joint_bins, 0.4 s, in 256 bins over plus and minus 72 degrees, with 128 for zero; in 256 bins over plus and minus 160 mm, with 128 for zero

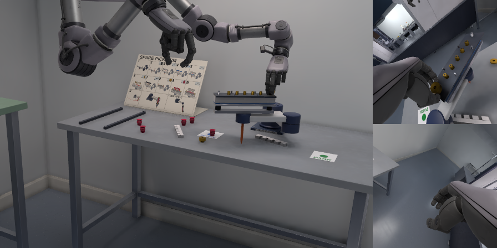R joints 13 16 128 15 -102 11, 480 -321 408, 1 0 -100, 100 -1 1, 32, tips 15 23 124, 23 71 125, 5 71 125, -11 40 66, -27 37 59. L joints 38 16 58 50 -97 -88, 567 317 232, 0 0 -100, -11 99 0, 25, tips 8 -27 124, 22 -67 126, 5 -67 125, -12 -43 56, -28 -40 51. Torso joints 634. Base. Camera 1003 -1310 564, -42 86 -28, 89 45 3

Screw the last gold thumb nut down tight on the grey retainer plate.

128 128 128 128 128 128 86 128 128 128 128 128 128 128 128 128 128 128 128 128 128 128 128 128 128 128 128 128 88 133 131 129 128 125 128 128 126 128 128 129 133 128 129 133 128 128 128 128
